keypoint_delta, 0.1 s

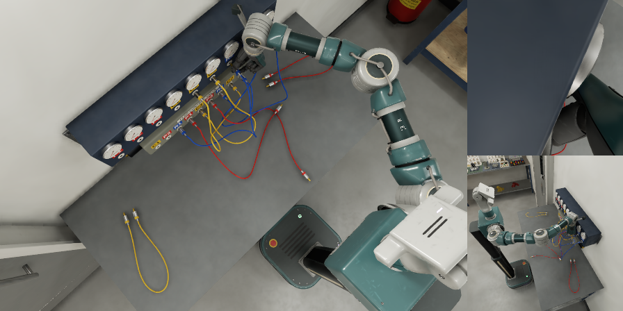R 12 993 528, -57 78 -27, 64 63 45, 10, tips 13 32 124, 23 56 126, 5 57 125, -10 43 56, -22 41 51. Base. Camera 1322, 0 97 22, 100 0 0

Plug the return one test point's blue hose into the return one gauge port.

R496500505506506505493493496t504528489i497486494m500487493r500500500l501499501 B500500500
